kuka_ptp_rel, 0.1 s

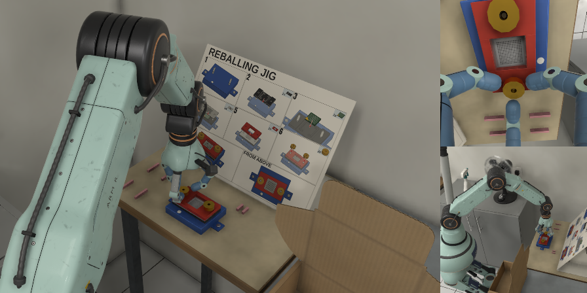R joints -5 40 87 -2 45 -116, 542 51 846, 0 -1 -100, -54 84 -1, 32, tips 0 -24 132, 21 12 133, -21 11 133. Torso joints 255. Camera -254 -265 1608, 77 23 -59, 31 -95 4

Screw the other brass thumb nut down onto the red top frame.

PTP_REL {A1 0.05, A2 -0.08, A3 0.33, A4 0.08, A5 -0.55, A6 -12.05}
GRIP(31.9)
